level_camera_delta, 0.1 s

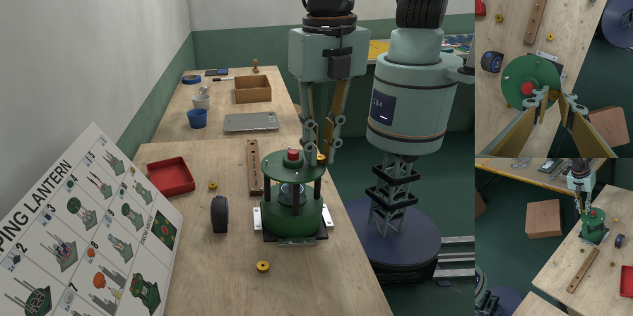R 150 345 617, 0 100 0, 98 0 20, 23. Base. Camera 525, -3 49 87, 100 6 0

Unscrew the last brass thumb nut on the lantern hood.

R500499500500466500477
